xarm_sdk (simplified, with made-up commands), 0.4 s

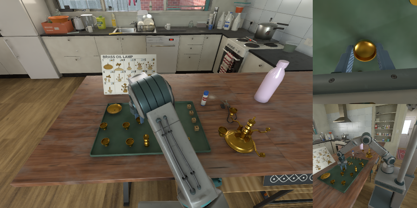R 586 250 929, 0 0 -100, -72 -69 -1, 40. Base. Camera 8 150 1541, 76 0 -65, -1 -100 0
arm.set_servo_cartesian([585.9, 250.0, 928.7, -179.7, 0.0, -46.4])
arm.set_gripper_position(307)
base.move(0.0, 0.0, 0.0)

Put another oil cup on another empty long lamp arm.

arm.set_servo_cartesian([584.1, 244.7, 941.6, -179.7, 0.0, -46.4])
arm.set_gripper_position(229)
